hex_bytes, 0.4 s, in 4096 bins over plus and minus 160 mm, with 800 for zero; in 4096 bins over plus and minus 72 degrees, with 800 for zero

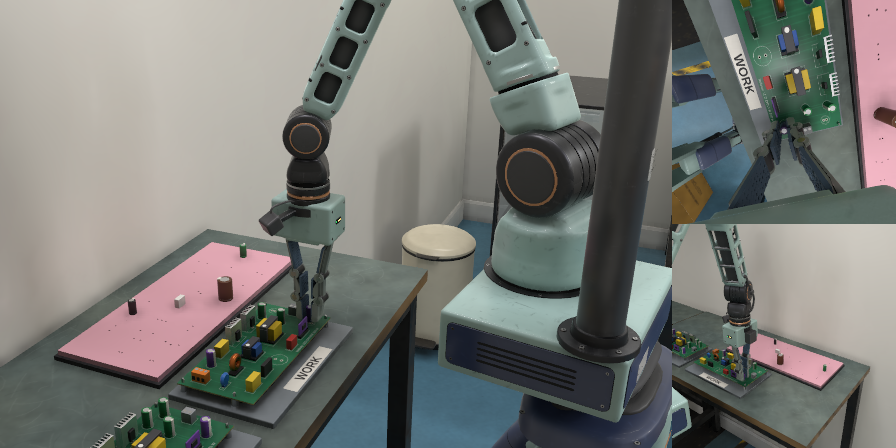R -42 591 1073, 0 100 0, -92 0 40, 11. Base. Camera 630, 0 39 92, 100 0 0

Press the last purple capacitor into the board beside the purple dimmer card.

80380184B800800800FFF800800800
